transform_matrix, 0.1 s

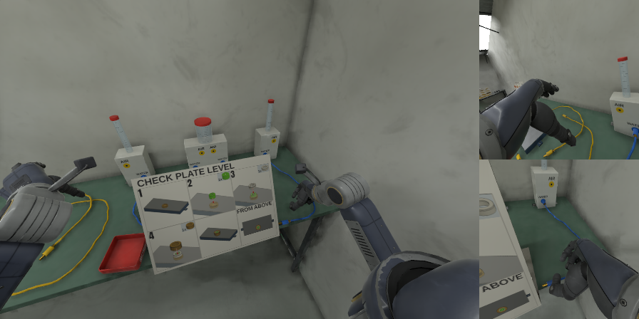R 432 -318 109, 19 41 -89, 75 -65 -14, 16, tips 17 25 107, 17 69 108, 6 44 74, -10 41 66, -21 39 60. L 562 329 279, 67 14 -73, -47 -67 -57, 96, tips 15 12 123, 21 -106 124, 4 -106 125, -13 -107 122, -28 -104 102. Base. Camera 116 -26 595, 76 -24 -61, -30 -95 0
right matrix: 0.636 0.748 0.189 0.432 0.640 -0.649 0.411 -0.318 0.430 -0.141 -0.892 0.109; gripper: 0.016; thumb: 0.017 0.025 0.107; index: 0.017 0.069 0.108; middle: 0.006 0.044 0.074; ring: -0.010 0.041 0.066; little: -0.021 0.039 0.060
left matrix: 0.568 -0.474 0.673 0.562 -0.729 -0.669 0.143 0.329 0.383 -0.572 -0.725 0.279; gripper: 0.096; thumb: 0.015 0.012 0.123; index: 0.021 -0.106 0.124; middle: 0.004 -0.106 0.125; ring: -0.013 -0.107 0.122; little: -0.028 -0.104 0.102
base: 0.000 0.000 0.000

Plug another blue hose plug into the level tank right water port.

right matrix: 0.528 0.836 0.152 0.427 0.731 -0.538 0.420 -0.318 0.433 -0.111 -0.895 0.107; middle: 0.006 0.043 0.074
